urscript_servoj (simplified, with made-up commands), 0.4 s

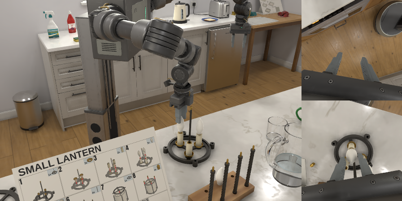R joints 97 41 -122 127 -64 -12 -169, 395 -279 145, 0 1 -100, 33 94 1, 33. L joints 109 40 -120 78 -76 18 -136, 589 402 271, 0 0 -100, -99 -13 0, 50. Torso joints 929. Base. Camera 582 -1282 759, -27 84 -46, 96 29 -2
right: servoj([1.6869, 0.7198, -2.1280, 2.2187, -1.1205, -0.2053, -2.9460])
right: rq_move(178)
left: servoj([1.9012, 0.6896, -2.0976, 1.3644, -1.3197, 0.3106, -2.3695])
left: rq_move(140)
set_torso([0.929])
set_base([0.000, 0.000, 0.0000])

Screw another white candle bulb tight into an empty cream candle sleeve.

right: servoj([1.9182, 0.5376, -2.5604, 2.2239, -0.7336, -0.1809, -3.0057])
right: rq_move(218)
left: servoj([1.9015, 0.6877, -2.0966, 1.3664, -1.3205, 0.3098, -2.3660])
